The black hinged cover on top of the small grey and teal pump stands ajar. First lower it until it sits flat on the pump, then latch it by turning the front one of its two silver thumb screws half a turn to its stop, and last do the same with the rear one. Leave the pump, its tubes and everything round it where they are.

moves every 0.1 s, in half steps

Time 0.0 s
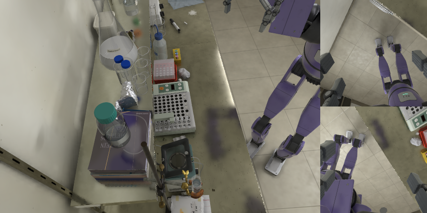C554 R560616415500600500427500568128e566579495 L601620324500600500426500568128e681581307

R500500500500500500460
R493514506496500500460
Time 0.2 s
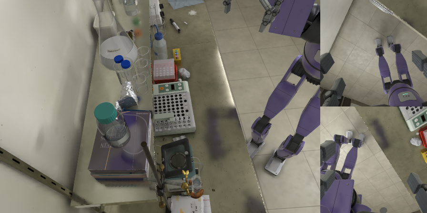C554 R559616415500600499427500568128e566579495 L601620324500600500427500568128e681581307

R484534513487498499460
R464546503480496496460e429594533
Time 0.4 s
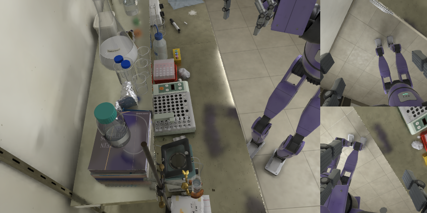C554 R558619416500600495426503568114e560586499 L602620324500600500426500568128e681581307

R442550484476494495460e456572526
R432552465474494496460e496532526
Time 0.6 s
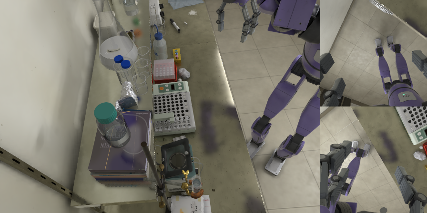C554 R552625414503599485425512565088e555595502 L601620324500600500427500568128e681581307

R428552453473496498460e505516519
R426552443473496498460e490516503
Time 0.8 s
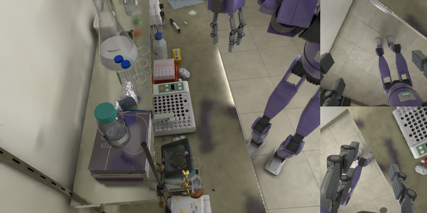C554 R542633407505596473424521561054e555597504 L602620324500600500426500568128e681581307

R421554433473496498460
R419552426475498499476
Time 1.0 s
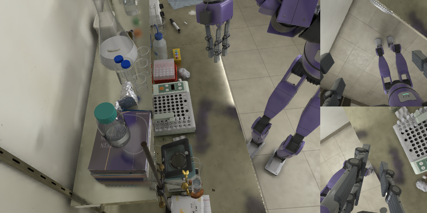C554 R533639400507593463423528557021e551600502 L601620324500600500426500568128e681581307

R425550417477500499500
R433546407478500500500
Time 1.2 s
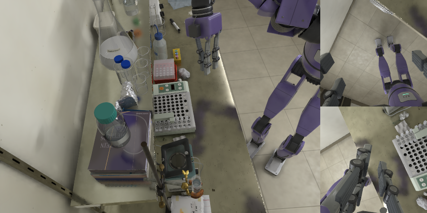C554 R527643393508590458423532555020e545604498 L601620324500600500427500568128e681581307

R438542401480502503500
R442540396481502504500
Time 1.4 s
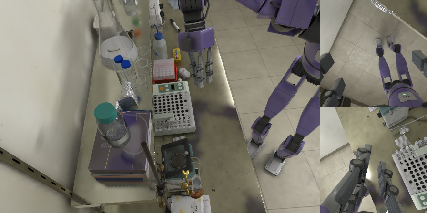C554 R521648382507587451423536553020e536612491 L601620324500600500426500568128e681581307

R447538389486502503500
R451534384490504505500
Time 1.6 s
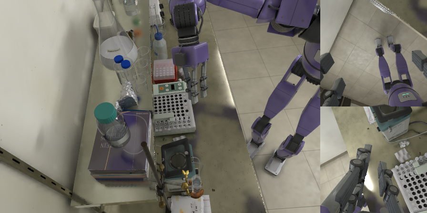C554 R513653366507584446423539551020e528623481 L601620324500600500426500568128e681581307

R456530380492506505500
R461528380493506506500
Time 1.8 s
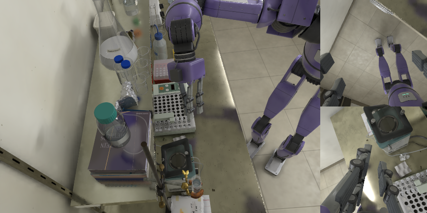C554 R510655356505583444423539551020e522631469 L601620324500600500426500568128e681581307

R465526379496506509500
R471522388496506509500
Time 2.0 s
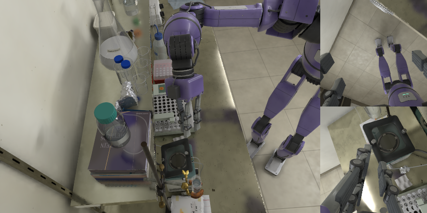C554 R506659339501582443423537552020e519637455 L601620324500600500426500568128e681581307

R476514413497506507500
R480506447498504506500
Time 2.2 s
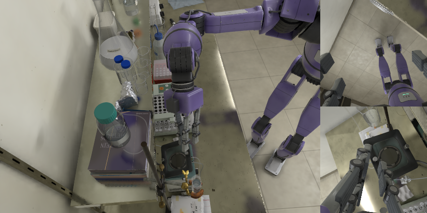C554 R504660330499582443422535552020e519639445 L601620324500600500426500568128e681581307

R487500478
R494500498499502502500
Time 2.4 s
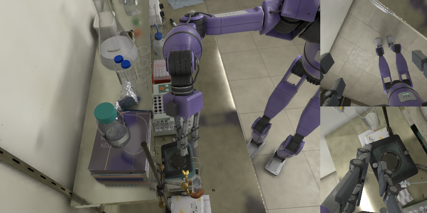C554 R503660329498582443422535553020e519639441 L601620324500600500426500568128e681581307

hold
hold
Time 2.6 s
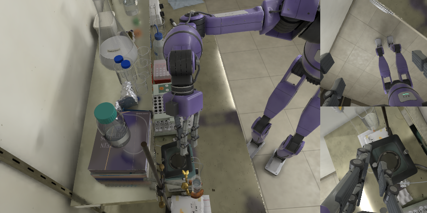C554 R503660329497582443422534553020e519639441 L601620324500600500426500568128e681581307

R497500501
hold
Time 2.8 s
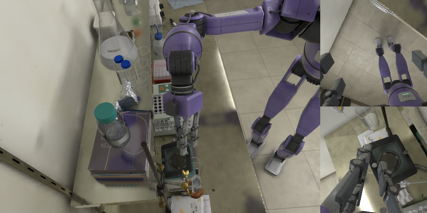C554 R503660329497582443422534553020e519639442 L601620324500600500426500568128e681581307

R497500503
R497500503
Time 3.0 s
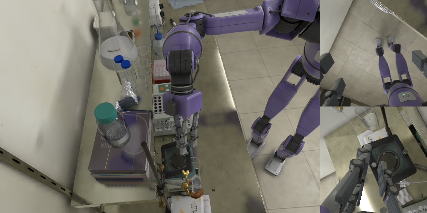C554 R502660329497582443422534553020e519639442 L601620324500600500426500568128e681581307

R497500501
hold
hold
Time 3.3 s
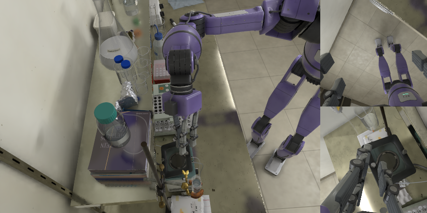C554 R502660329497582443422534553020e519639442 L601620324500600500426500568128e681581307

R499522487500498500500
R500544478500496500500
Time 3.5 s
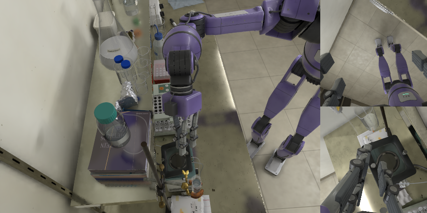C554 R502662328498582443422534552020e519640441 L601620324500600500426500568128e681581307

R507554483501494498500
R513548490501494498500
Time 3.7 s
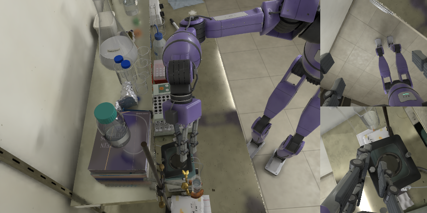C554 R502668326499582443421535551020e519643440 L601620324500600500427500568128e681581307

R514540497500492500500
R513534501500492500500
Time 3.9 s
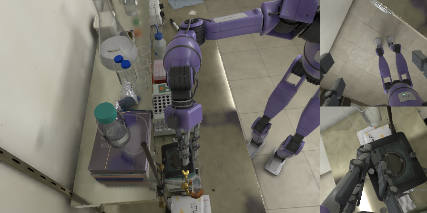C554 R504673326501582443420535549020e519645440 L601620324500600500427500568128e681581307

R511530500503492499500
R507528498503494499500
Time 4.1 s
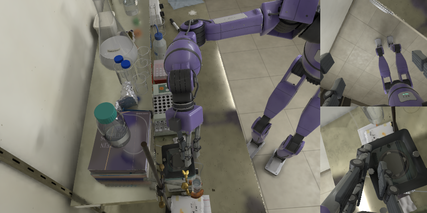C554 R505676326503583444418535546020e519647440 L601620324500600500426500568128e681581307

R503518499500496500500
R502508501
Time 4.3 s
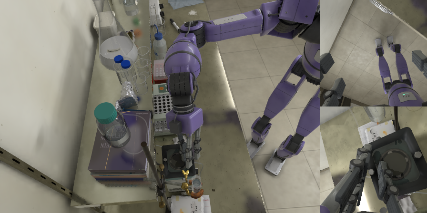C554 R506678325504583444418535545020e519648440 L601620324500600500426500568128e681581307

hold
hold
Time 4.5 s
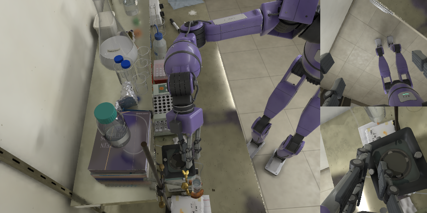C554 R506678325504582444417534545020e519648440 L601620324500600500426500568128e681581307

R500504500503500499497
R500502500503500499480
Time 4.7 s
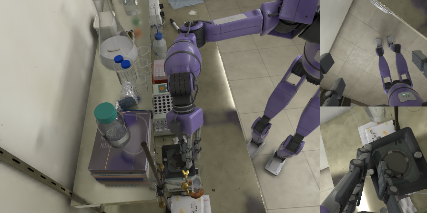C554 R506678325504583444417534545020e519648440 L601620324500600500426500568128e681581307

hold
hold
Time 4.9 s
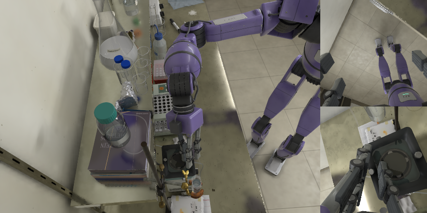C554 R506678325504583444418534545020e519648440 L601620324500600500426500568128e681581307

hold
R501502498
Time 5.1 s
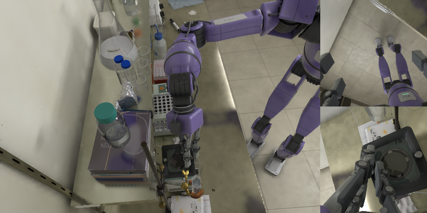C554 R506678325504583445418534545008e519648440 L601620324500600500426500568128e681581307

hold
R498500499500502500500
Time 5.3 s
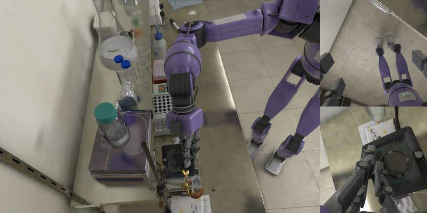C554 R506678325504583445418534545007e519648440 L601620324500600500426500568128e681581307

R498500499500516500500
R497502501501534498500e498488510
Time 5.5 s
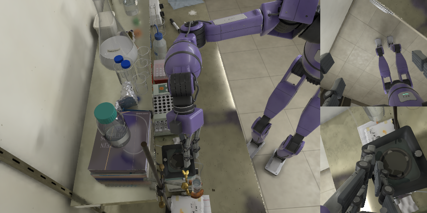C554 R506678325503583445419535547007e519647440 L601620324500600500426500568128e681581307

R497502503500548496500
R497502503500556494500
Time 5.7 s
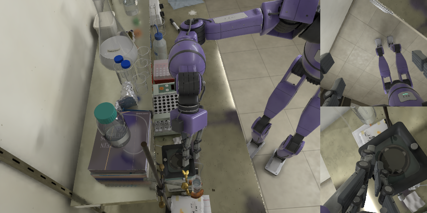C554 R506678326493583445431536563007e519646441 L601620324500600500426500568128e681581307

R499502504501558492500
R499502504501558492500
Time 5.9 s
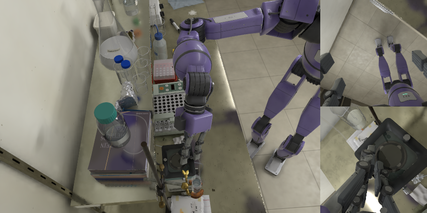C554 R506678326482584448448537577007e519645441 L601620324500600500426500568128e681581307

R499502504499558491500
R499502504499560491500
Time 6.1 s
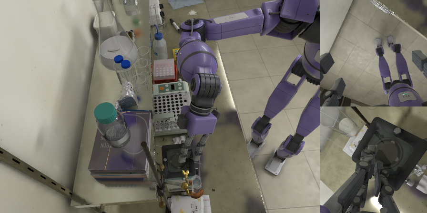C554 R506678327474584453468538587007e519644438 L601620324500600500427500568128e681581307

R500502504499560491500
R500502504497560492500
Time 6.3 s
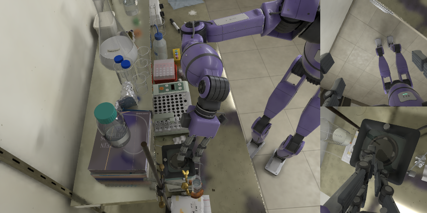C554 R506678327466585460490539592006e520644434 L601620324500600500426500568128e681581307

R500502504497560492500
R501502503497560492500
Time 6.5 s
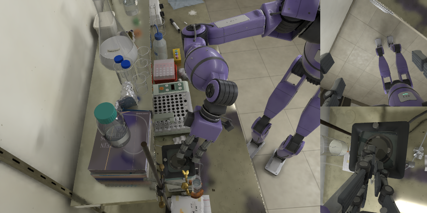C554 R506678328459585468512540591006e520645429 L601620324500600500426500568128e681581307

R503502503494560493500
R503502503493556495500
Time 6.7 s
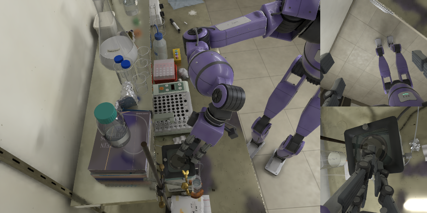C554 R507678328454586477534541585006e522645423 L601620324500600500426500568128e681581307

R501502503493546495500
R502502501495534496510
